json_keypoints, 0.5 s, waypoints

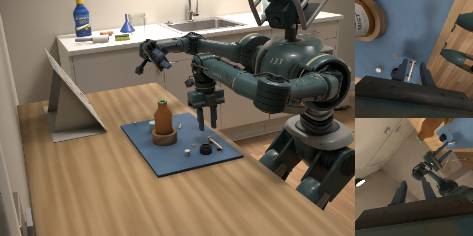R 454 -136 245, -1 100 0, -51 -1 -86, 37. L 391 84 64, 0 6 -100, -100 -4 0, 33. Base. Camera 914 1302 613, -30 -88 -36, -94 35 -6
{"right": {"points": [454.9, -255.9, 244.6, 468.3, -135.7, 269.3, 439.2, -136.0, 220.0]}, "left": {"points": [391.5, 76.7, 184.1, 364.8, 83.3, 64.4, 417.5, 85.2, 64.4]}, "base": [0.0, 0.0, 0.000]}

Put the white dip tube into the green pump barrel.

{"right": {"points": [454.9, -255.7, 244.8, 468.1, -135.5, 269.3, 439.0, -135.9, 220.0]}, "left": {"points": [390.3, 79.7, 146.7, 367.9, 87.3, 27.1, 410.6, 88.5, 26.9]}, "base": [-0.1, 0.0, 0.000]}
